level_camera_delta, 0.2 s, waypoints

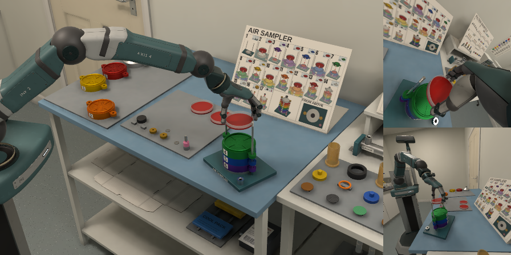R 96 889 1357, 0 100 0, 98 0 20, 81, tips 15 -2 125, 21 94 126, 4 95 125. Base. Camera 1085, -3 56 83, 100 6 0

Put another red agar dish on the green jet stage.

R500541499500500500486t500511501i500494500m500495500
